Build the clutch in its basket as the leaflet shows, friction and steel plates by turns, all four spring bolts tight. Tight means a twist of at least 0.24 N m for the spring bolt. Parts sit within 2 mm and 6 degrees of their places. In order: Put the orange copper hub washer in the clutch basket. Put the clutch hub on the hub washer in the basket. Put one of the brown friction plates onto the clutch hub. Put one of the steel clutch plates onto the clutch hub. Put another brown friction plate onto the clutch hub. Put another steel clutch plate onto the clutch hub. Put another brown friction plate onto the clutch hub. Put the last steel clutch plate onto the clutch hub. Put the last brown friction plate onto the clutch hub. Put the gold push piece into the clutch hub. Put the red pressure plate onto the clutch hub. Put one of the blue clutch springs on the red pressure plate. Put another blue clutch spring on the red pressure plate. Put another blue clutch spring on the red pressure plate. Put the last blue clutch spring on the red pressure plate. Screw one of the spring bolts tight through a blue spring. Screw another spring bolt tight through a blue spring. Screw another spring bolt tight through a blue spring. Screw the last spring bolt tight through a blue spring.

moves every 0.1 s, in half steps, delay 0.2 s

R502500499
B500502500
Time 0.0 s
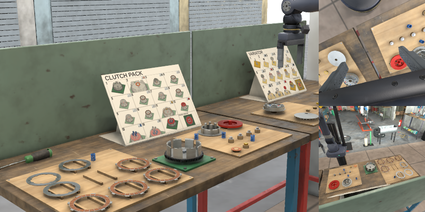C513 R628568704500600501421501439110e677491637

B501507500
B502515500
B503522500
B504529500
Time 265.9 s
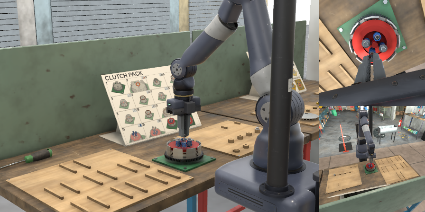C513 R517616625500600501585500553009e561494590

R502514499
R502514499
hold
hold
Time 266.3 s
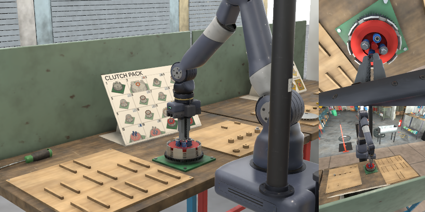C513 R518618625500600501585500553009e560494591

R502502499500544500500
R502502499500590500500
R502502499500608500500
R502502499500608500500
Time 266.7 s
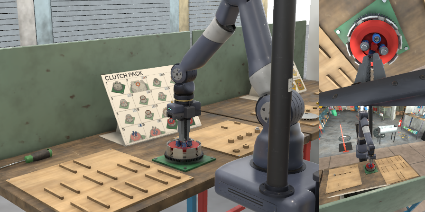C513 R517619625500600501590500543009e559495592

R502502499498608501500
R502502499498610501500
R502502499500610500500
R502502499500608500500
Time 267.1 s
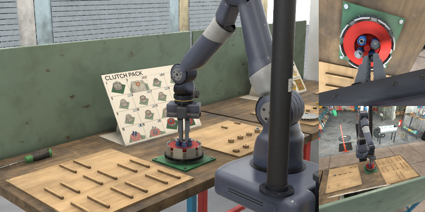C513 R517619625500600501594501465009e559495592

R502500499500610500500
R502500499498610501500
R500500500498608501500
R500500500500608500500
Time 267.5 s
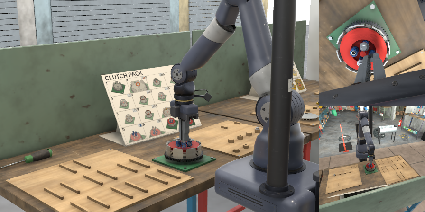C513 R518619625500600501529501404009e559495592

R500500500500608500500
R503500501500608500500
R503500501501608502500
R500500500501608502500
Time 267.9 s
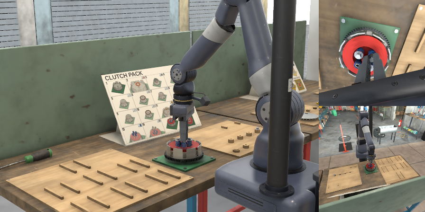C513 R517619625500600501460501409009e559495592

R500500500500608500500
R503500501498610501500
R503500501501610502500
R503500501500608500500
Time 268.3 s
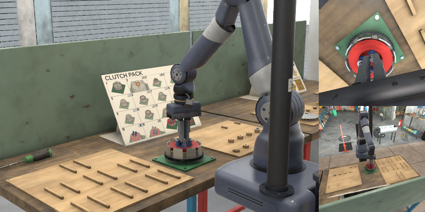C513 R517619625500600501406500466009e559495592

R500500500500608500500
R502500499500608500500
R502500499500606500500
R503500501500608500500
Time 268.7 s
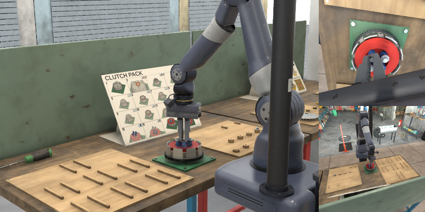C513 R517619625500600501411500546009e559495592

R503500501500608500500
R502500499500608500500
R502500499500608500500
R502500499500600500500
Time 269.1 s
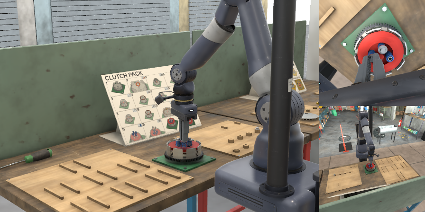C513 R517619625500600500481500598009e559495592

R502498499500566500500
R502498499500528500510
R502498499500508500507
hold
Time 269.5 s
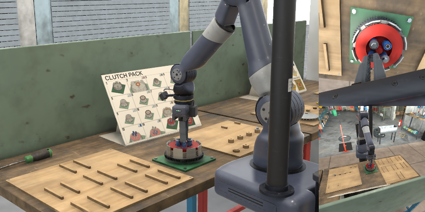C513 R517619625500600500538500593009e559495592

hold
R501500502500492500500
R501500502500454500500
R502500499500416500500
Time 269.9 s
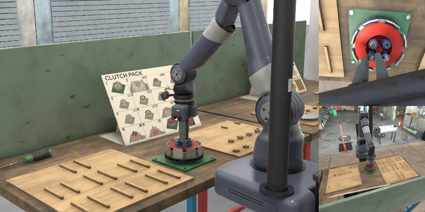C513 R518619625500600500541500591016e559495592

R502500499500398500500
R502500499500394500500
R503498501500392500500
R502498499500392500500
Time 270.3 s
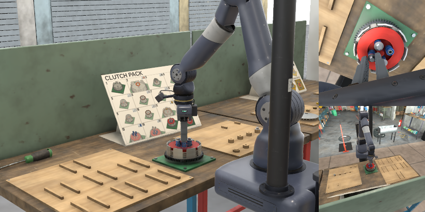C513 R517619625500600501490499599016e559495592

R502500499500392500500
R500500500498392501500
R501500502498392501500
R503498501500392500500
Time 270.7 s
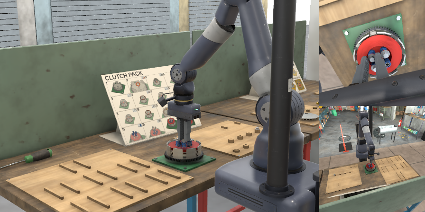C513 R518619625500600501415500553016e559495592

R502498499500394500500
R502500499500394500500
R502500499500394500500
R502500499500392500500
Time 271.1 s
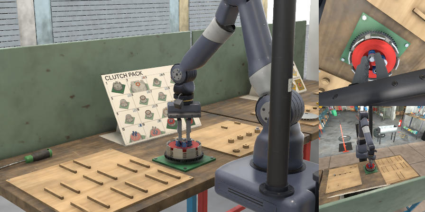C513 R518619625500600501401500486016e559495592

R500498500500392500500
R501498502500392500500
R503500501500392500500
R502500499500392500500
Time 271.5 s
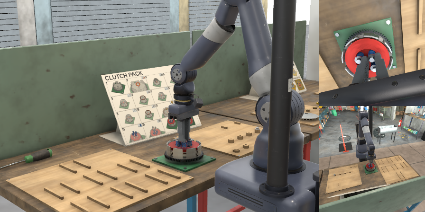C513 R517619625500600501441500419016e559495592

R502500499500394500500
R502498499500394500500
R502498499500392500500
R500500500500392500500
